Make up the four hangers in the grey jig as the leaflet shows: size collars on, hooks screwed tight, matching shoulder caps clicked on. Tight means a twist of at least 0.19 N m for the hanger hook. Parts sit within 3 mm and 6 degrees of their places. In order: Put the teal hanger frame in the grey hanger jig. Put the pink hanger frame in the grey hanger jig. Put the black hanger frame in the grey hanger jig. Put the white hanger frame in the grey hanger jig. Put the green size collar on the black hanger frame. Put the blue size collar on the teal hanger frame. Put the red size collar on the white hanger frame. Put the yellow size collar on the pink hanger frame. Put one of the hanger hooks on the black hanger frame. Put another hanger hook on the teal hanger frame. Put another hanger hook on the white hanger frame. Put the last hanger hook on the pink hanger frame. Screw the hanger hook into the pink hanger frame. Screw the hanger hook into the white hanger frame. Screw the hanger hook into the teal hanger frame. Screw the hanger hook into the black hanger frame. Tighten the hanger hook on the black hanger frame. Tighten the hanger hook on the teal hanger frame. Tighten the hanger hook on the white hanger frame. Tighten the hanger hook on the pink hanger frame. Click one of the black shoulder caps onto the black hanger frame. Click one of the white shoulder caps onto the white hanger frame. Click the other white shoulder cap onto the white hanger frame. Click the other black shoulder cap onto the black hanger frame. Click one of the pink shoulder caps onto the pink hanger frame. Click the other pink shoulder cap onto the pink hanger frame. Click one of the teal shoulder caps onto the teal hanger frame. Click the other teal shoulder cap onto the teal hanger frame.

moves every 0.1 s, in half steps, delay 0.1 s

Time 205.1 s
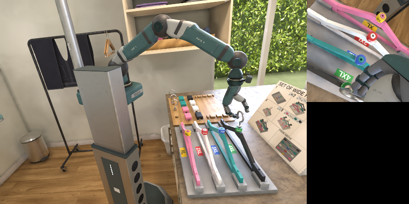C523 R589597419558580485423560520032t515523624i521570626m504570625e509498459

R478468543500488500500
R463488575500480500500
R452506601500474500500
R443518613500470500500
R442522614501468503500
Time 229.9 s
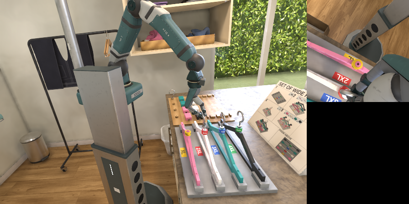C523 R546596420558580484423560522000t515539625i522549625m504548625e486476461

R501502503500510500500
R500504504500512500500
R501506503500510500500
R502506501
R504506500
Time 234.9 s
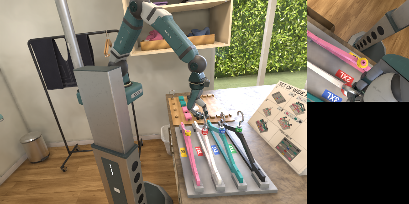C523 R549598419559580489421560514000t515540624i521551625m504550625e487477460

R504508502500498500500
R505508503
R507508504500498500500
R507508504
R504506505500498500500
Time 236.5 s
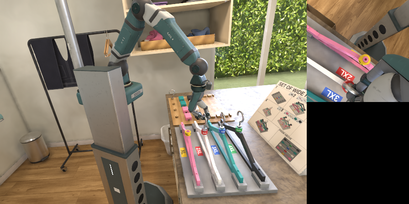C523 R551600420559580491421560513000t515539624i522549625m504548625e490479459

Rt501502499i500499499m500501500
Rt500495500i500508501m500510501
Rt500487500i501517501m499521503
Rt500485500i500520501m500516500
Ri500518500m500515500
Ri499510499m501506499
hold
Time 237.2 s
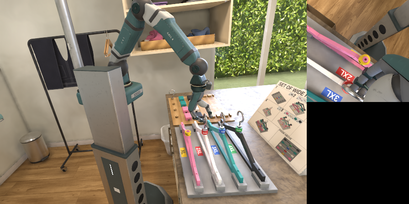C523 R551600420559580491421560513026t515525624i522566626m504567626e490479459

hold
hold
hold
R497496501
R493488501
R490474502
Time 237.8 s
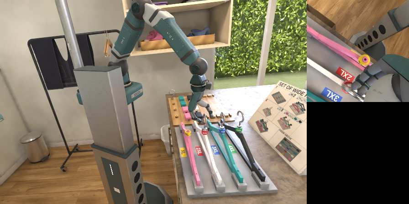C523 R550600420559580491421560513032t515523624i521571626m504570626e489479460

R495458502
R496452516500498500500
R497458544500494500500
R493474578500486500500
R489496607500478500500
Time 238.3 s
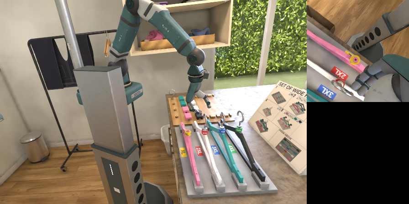C523 R549590426560580492421560510033t515523624i521571626m504570626e484474464

R485512623500474500500
R484518629500472500500
R485518628502470501500
R485518628501466503500
R485518628500464500500
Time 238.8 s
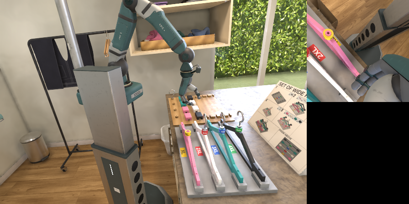C523 R545593459560580507421560491033t515523624i521571626m504570626e479468477

R484518629500464500500
R484518629500462500500
R486518630500462500500
R487518629500460500500
R487518629499460502500
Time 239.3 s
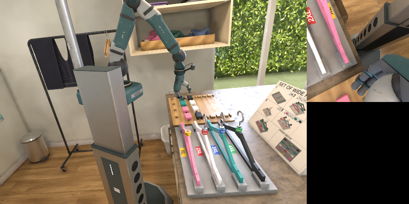C523 R541597492555580525428561467033t515523624i521571626m504570626e478467489

R487518629500460500500
R489518630500460500500
R489516630500462500500
R489518630500464500500
R489518630500464500500
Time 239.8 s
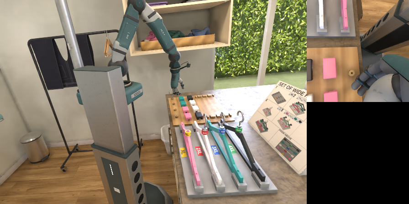C523 R536602526543580542443560444033t515523624i521571626m504570626e481470502

R488518631500464500500
R490518632501466498500
R490518632501470498500
R489518630501472498500
R488518631500474500500
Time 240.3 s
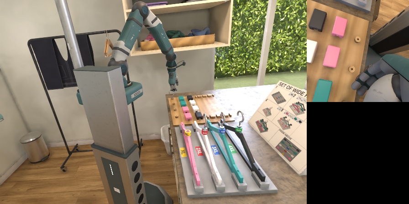C523 R533606560529580552461560430033t515523624i521571626m504570626e484476519

R488518631500474500500
R488518631501476498500
R489522621501480498500
R490532601501484498500
R495536570501490498500
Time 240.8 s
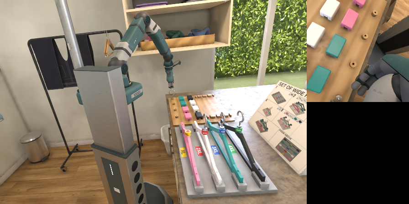C523 R528612592518580557475560423033t515523624i521571626m504570626e484487536

R500534534
R502524510501498498500
R499512502
hold
R500500500500500500500
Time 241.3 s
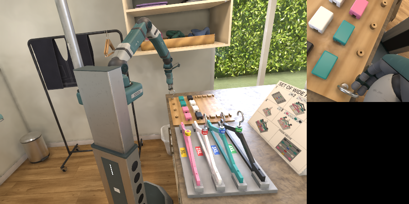C523 R528618599516580558478560423033t515523624i521571626m504570626e486495543

hold
hold
hold
R500508500
R500520500
R501532498
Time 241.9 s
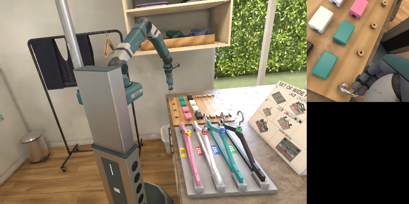C523 R528618599516580558478560423033t515523624i521571626m504570626e486495543

R501540498500498500500
R500540500
R499536502
R501524507
R502512510
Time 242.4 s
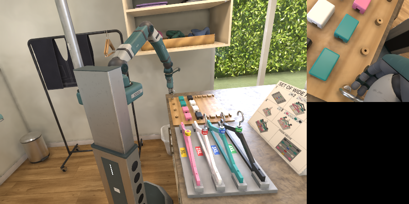C523 R528627599516580558479560423033t515523624i521571626m504570626e488501546

R503504508
hold
R500500500
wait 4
R503500499
hold
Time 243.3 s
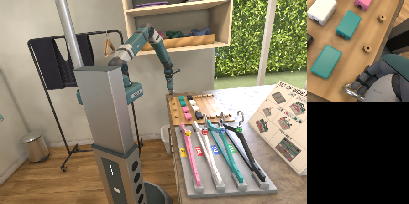C523 R528629601516580558479560423033t515523624i521571626m504570626e488502547

hold
hold
Rt500506500i500494500m500494500
hold
Rt500506500i500494500m500494500
Rt500505500i500494500m500494499
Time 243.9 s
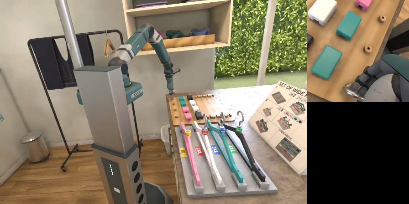C523 R529629600516580558479560423025t515527624i521566626m504566626e489503547

Rt500504500i500494500m500494500
Rt500504500i500494500m500494500
Rt500504500i500494500m500495500
Rt500505500i500494500m500494500
Rt500505500i500493500m500494500
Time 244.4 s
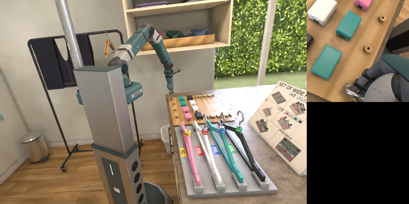C523 R529629600516580558479560423010t515533624i521558626m504558626e489503547

Rt500505500i500494500m500494500
Rt500505500
Rt500505500
R500496500t500501499i500496498m500499499
R500490500t500502499i500496499m500499499
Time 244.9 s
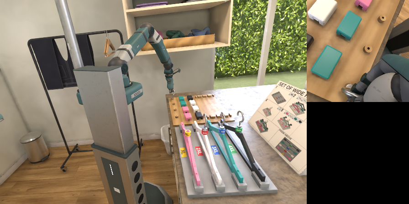C523 R529629600516580558479560423000t515539625i521551626m504551626e489503547

R500484500
R500480500t501504499
R500472500
R500464500i500497499
R500466500
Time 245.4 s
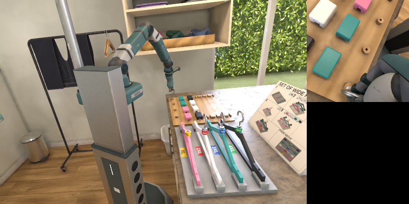C523 R529625601516580558479560423000t515539624i521550625m504550625e488500546

R500474500
R500486500m500499500
Ri499497499
R500498500
hold
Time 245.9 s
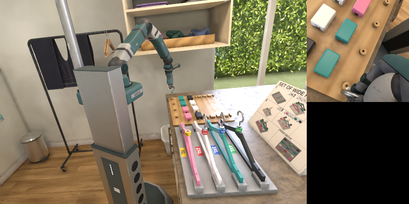C523 R529619601516580558479560423000t515539624i522549625m504550625e486496544

hold
R499494493
R500490482500502500500
R501488460500506500500
R498488438500510500500
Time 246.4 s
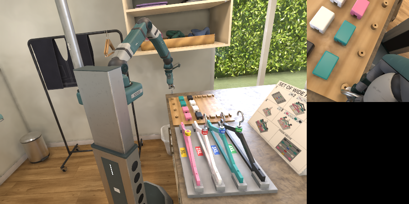C523 R529618598516580558478560423000t515539624i521550625m504549625e486495543

R498484413500512500500
R497482393500516500500
R497480376500520500500
R497480368499524502500
R496480365499526502500
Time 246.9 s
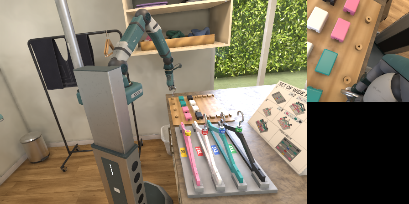C523 R529614572524580555468561427000t515539624i521550625m504549625e485484531

R498480366499528502500
R498478366500532500500
R496478365500534500500
R496480365499536502500
R496480365499540502500
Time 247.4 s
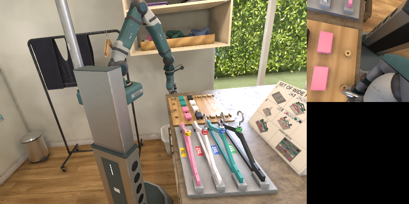C523 R528608537538579547450561438000t515539624i521550625m504549625e482473512

R498480366499542502500
R498480366499544502500
R498480366500546500500
R498480366500548500500
R498478366500548500500
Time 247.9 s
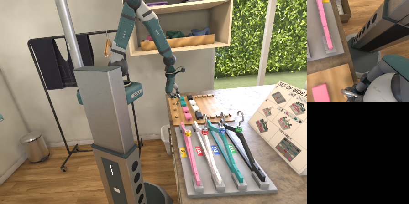C523 R528603501553580529430560461000t515539624i521550625m504549625e477467495

R500478367500550500500
R501478368500550500500
R501480368500548500500
R502480366500546500500
R501480365500546500500
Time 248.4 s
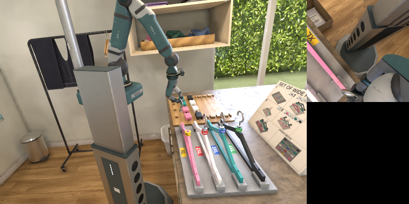C523 R528598466560580505420560493000t515539624i521550625m504549625e472465483

R501478365500544500500
R502478366500542500500
R503480373500536500500
R502484384500530500500
R502498406498524499500
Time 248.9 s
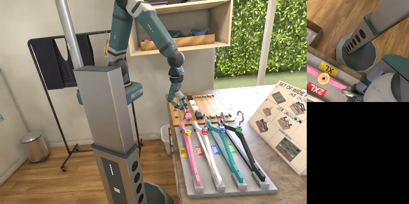C523 R528592432558580485423560521000t515539624i521550625m504549625e472467471

R502512431498518499500
R502518461498510499500
R502518483
R502512496
R500506500
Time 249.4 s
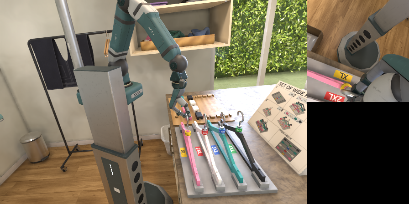C523 R529595419556580478425560529000t515539624i521550625m504549625e476470463

hold
hold
hold
R500504500
R498506499
R498508499
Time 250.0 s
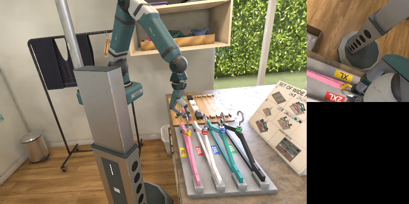C523 R529596419556580478426560529000t515539624i521550625m504549625e476471463

R500508500
R502508501
R506506501
R508506502500498500500
R508506502
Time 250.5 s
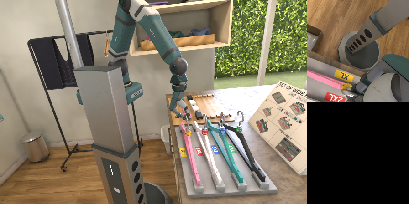C523 R529598419556580478426560529000t515539624i521550625m504549625e478472462

R506506501
R504504500
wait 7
Rt500502500i500499500
Rt501500500i500501500
Rt500498500i500502500m500502500
Rt500496499i500507501m500505500
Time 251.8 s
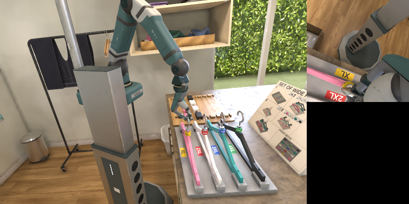C523 R530599420556580479425560528000t515538625i521549625m504549625e479472461

Rt500490499i501515500m500513500
Rt501483500i501526499m500516500
Rt500488500i500514498m500516500
R498500499t500494500i500510499
hold
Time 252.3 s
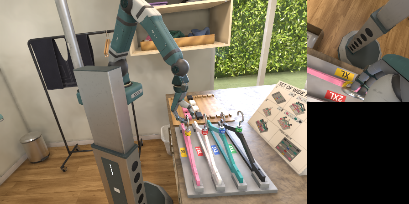C523 R530599420556580479425560528030t515523624i521569625m504567625e479472461

hold
R497496501
R494486503
R491474504500492500500
R492464503498478499500
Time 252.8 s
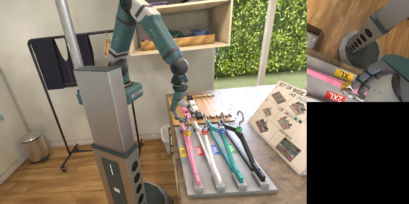C523 R529598420557580479425560528032t515523624i521570625m504570625e478472462

R493468501497462496500
R493480501494444495500
R491488500491434495500
R491492500491430495500
R494492499490430497500
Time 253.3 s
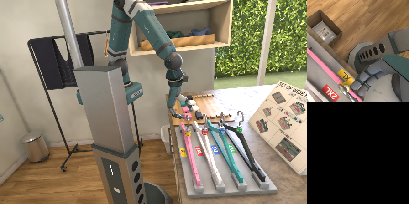C523 R528591421564577502423563491032t515523624i521570625m504570625e471468465

R493494501489430499500
R494492499488430498500
R495492502487430500500
R495492502487430500500
R496492503486430502500
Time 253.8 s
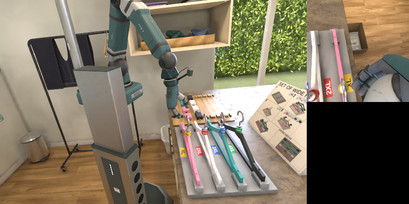C523 R526590422553578532446561442032t515523624i521570625m504570625e468467466

R499492502486430502500
R498492504485430503500
R498490504483430502500
R497490505482432504500
R499492506482432504500
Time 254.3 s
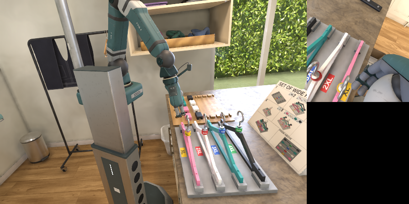C523 R524588423526585546492549413032t515523624i521570625m504570625e466466468

R501492507483432507500
R500492509483432507500
R500492509480432508500
R499492511480432508500
R499492511480432508500
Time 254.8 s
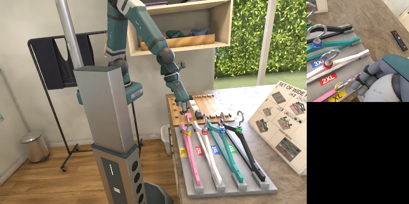C523 R522586425495593537543536417032t515523624i521570625m504570625e464465470

R499494511483440507500
R501496507486456506500
R500498504492472503500
hold
hold
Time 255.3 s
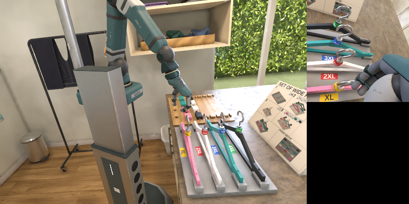C523 R521585426478596519572529437032t515523624i521570625m504570625e463464472

R499500502500500500500
hold
hold
Rt505502501i500504501m500501501
Rt528515498i501521501m500512503
Rt547535486i503547492m499543502
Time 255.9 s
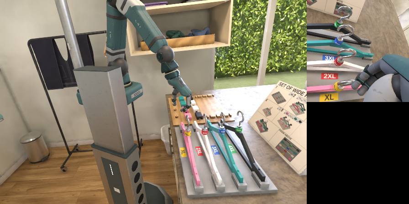C523 R521585426478596519572529437033t517524625i522573625m504571625e463464473

Rt548553469i504558480m500564490
Rt523562457i504547476m500563479
Rt497551460i502526482
Rt485532476
Rt488512492i500502498m500502498
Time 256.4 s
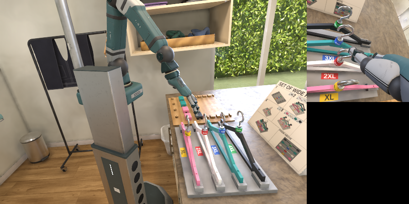C523 R521585426478596519572529437031t566596579i526638603m504646610e463464473

Rt495498505i501494506m500474515
Rt493489514i502483514m501420511
Rt486482517i503477516m501397472
Rt478481514i502483511m501422445
Rt481486507i501489506m501468448
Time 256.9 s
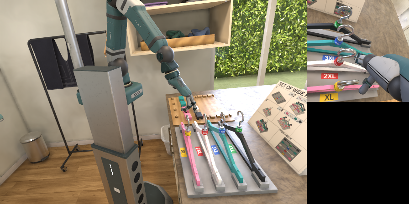C523 R521585426478596519572529437000t548590591i529620617m505553607e463464473

Rt488493503i500492504
Rt497497500
Rt500498500m500501495
R503504499t500498500i500499500m500501495
R501514498
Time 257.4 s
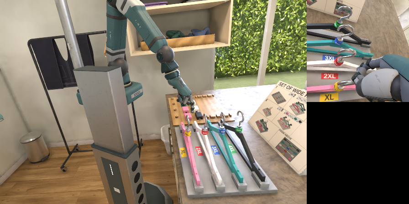C523 R521585426478596519572529437000t533579594i529610622m506540566e463464473

R500530500
R500542500
R500544500
R500536500
R496522495500502500500
